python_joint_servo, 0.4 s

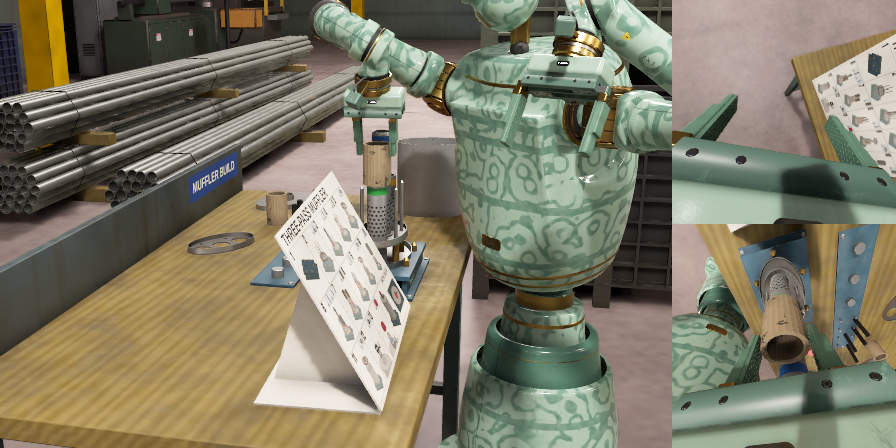R joints 134 20 -103 107 -91 113 -3, 388 -78 288, -16 -18 -97, 73 -68 0, 54. L joints 105 83 -51 118 -147 136 -4, 443 449 388, 50 16 -85, 30 -95 0, 110. Torso joints 248. Base. Camera 1249 1307 602, -47 -84 -28, -87 49 -1
right.servo_j([2.335, 0.344, -1.794, 1.864, -1.585, 1.980, -0.059])
right.gripper.move(0.054)
left.servo_j([1.831, 1.446, -0.897, 2.054, -2.558, 2.375, -0.070])
left.gripper.move(0.110)
torso.move(0.248)
base.move(0.000, 0.000, 0.000)

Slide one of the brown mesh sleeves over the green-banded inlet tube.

right.servo_j([2.260, 0.343, -1.818, 1.906, -1.625, 1.903, 0.014])
right.gripper.move(0.050)
base.move(0.000, 0.000, 0.001)
